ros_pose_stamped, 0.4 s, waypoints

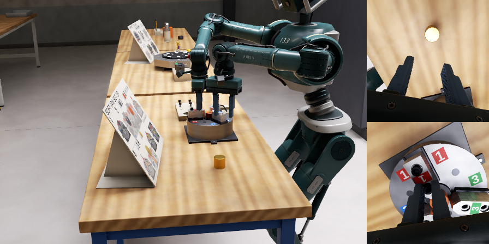R 443 -22 123, 0 0 -100, -26 -97 0, 12. L 400 308 197, 1 1 -100, 87 -50 0, 42. Base. Camera 672 1836 692, -8 -94 -32, -100 9 -2
right_pose: {position: {x: 0.4427, y: -0.0217, z: 0.1232}, orientation: {x: 0.991, y: -0.130, z: 0.001, w: 0.001}}
right_gripper: {position: 0.0120}
left_pose: {position: {x: 0.4003, y: 0.3078, z: 0.1970}, orientation: {x: -0.866, y: -0.499, z: -0.005, w: 0.002}}
left_gripper: {position: 0.0419}
base: {forward: 0.0000, left: 0.0000, turn_left: 0.000}

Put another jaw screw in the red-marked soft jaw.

right_pose: {position: {x: 0.4427, y: -0.0217, z: 0.1232}, orientation: {x: 0.991, y: -0.130, z: 0.000, w: 0.000}}
right_gripper: {position: 0.0240}
left_pose: {position: {x: 0.4004, y: 0.3077, z: 0.1969}, orientation: {x: -0.866, y: -0.499, z: -0.005, w: 0.002}}
base: {forward: -0.0001, left: 0.0001, turn_left: 0.000}
